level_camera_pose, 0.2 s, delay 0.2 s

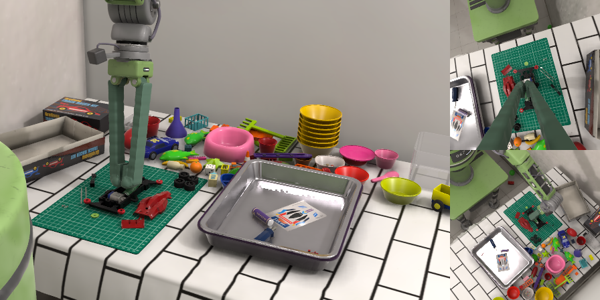R -158 553 1067, -1 96 -28, -88 12 46, 0. Camera 602, 2 42 91, 100 -5 0
R461638517499596472412512546000

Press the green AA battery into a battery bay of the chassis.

R462638519499596472412512546000
